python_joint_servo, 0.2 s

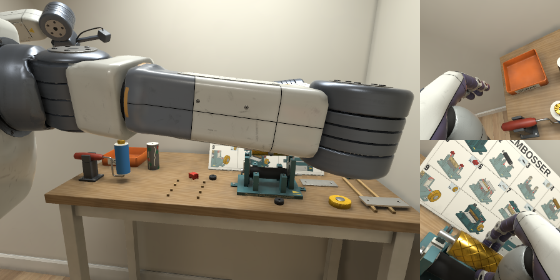R joints 103 116 -100 105 78 -45 9, 391 -647 133, 20 -7 -98, 94 -29 21, 29, tips 15 24 124, 23 68 126, 7 68 125, -10 43 56, -22 42 51. L joints 105 5 -81 94 -111 98 -94, 512 -98 276, 0 0 -100, -100 0 0, 96, tips 15 12 123, 21 -106 124, 4 -106 125, -13 -107 122, -28 -104 102. Torso joints 621. Base. Camera -299 -344 335, 96 -16 -24, -16 -99 1
right.servo_j([1.803, 2.033, -1.751, 1.836, 1.356, -0.778, 0.156])
right.gripper.move(0.029)
right.move_thumb(0.015, 0.024, 0.124)
right.move_index(0.023, 0.068, 0.126)
right.move_middle(0.007, 0.068, 0.125)
right.move_ring(-0.010, 0.043, 0.056)
right.move_little(-0.022, 0.042, 0.051)
left.servo_j([1.839, 0.083, -1.410, 1.639, -1.941, 1.715, -1.643])
left.gripper.move(0.096)
left.move_thumb(0.015, 0.012, 0.123)
left.move_index(0.021, -0.106, 0.124)
left.move_middle(0.004, -0.106, 0.125)
left.move_ring(-0.013, -0.107, 0.122)
left.move_little(-0.028, -0.104, 0.102)
torso.move(0.621)
base.move(0.000, 0.000, 0.000)

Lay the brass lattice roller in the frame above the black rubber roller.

right.servo_j([1.801, 2.036, -1.758, 1.839, 1.353, -0.768, 0.165])
right.gripper.move(0.015)
right.move_thumb(0.019, 0.061, 0.109)
right.move_index(0.021, 0.047, 0.119)
right.move_middle(0.005, 0.051, 0.118)
right.move_ring(-0.010, 0.043, 0.055)
right.move_little(-0.021, 0.041, 0.051)
left.servo_j([1.839, 0.085, -1.409, 1.642, -1.941, 1.716, -1.642])
